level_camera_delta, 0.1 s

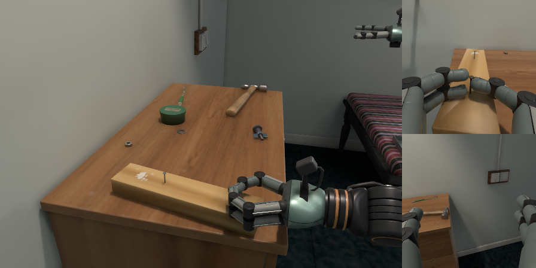R 563 139 1104, -90 7 44, 44 -1 90, 126, tips 0 -75 146, 12 74 147, -12 74 147. L 52 307 402, -95 7 31, 31 0 95, 3, tips 0 11 129, 12 -8 131, -12 -9 130. Camera 1311, 1 44 90, 100 -1 0

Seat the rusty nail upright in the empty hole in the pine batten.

R500500500 L500493503500500500506t500502500i500496500m500496500
